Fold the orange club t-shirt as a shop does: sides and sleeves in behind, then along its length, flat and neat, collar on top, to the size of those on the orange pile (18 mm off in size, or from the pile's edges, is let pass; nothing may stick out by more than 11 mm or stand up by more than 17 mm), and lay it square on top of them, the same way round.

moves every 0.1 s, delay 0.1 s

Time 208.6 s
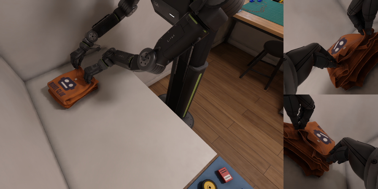C553 R402665433475592469443460428000t509532606i514544606m501542607r490538602l477540592e480610508 L423664406458588477577548543000t512469607i518457606m502457607r489461602l477459592e511608378

Lt502474491i499510496
hold
Lm500509495
hold
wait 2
L503499501
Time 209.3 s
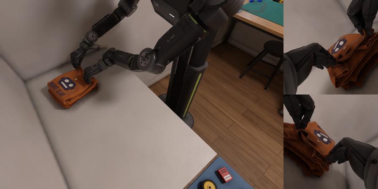C553 R402665433475592469443460428000t509532606i514544606m501542607r490538602l477540592e480610508 L423664406458588477577548543000t513467606i519455606m503456607r489462602l477460592e511608378

L505498503499500501500
L507498504
L508497505
L508497505500500501500e507506503
L507497505500500501500e508507504
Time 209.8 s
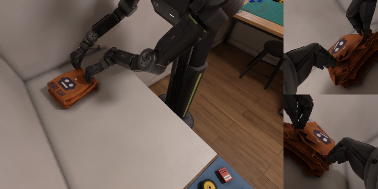C553 R402665433475592469443460428000t509532606i514544606m501542607r490538602l477540592e480610508 L425664408457587476576549542000t513467606i519455606m503456607r489462602l477460592e511608378

hold
L504499501
hold
hold
hold
L501499500
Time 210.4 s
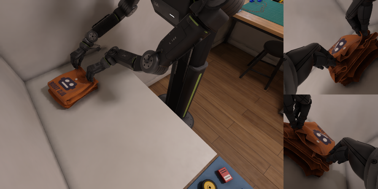C553 R402665433475592469443460428000t509532606i514544606m501542607r490538602l477540592e480610508 L426664409457587476576549542000t513467606i519455606m503456607r489462602l477460592e514610378

hold
R501499500499500500500
R501499500499500501500 L502499501
R502499500498500502500 L504499502499500501500
R503500500497500502500 L507500504
R503501500497500503500 L508500505
R503501501496500503500 L509500506500500501500
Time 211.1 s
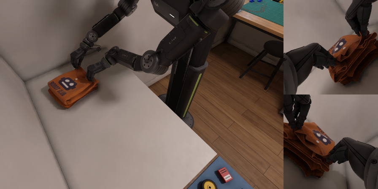C553 R402665433474591467444458429000t509532606i514544606m501542607r490538602l477540592e479609509 L426664409456587476576550542000t513467606i519455606m503456607r489462602l477460592e514611379

R503502501497500503500 L508500506500500502500e499499502
R503501501497500502500 L507500505
L505500503
R502499500499500501500
hold
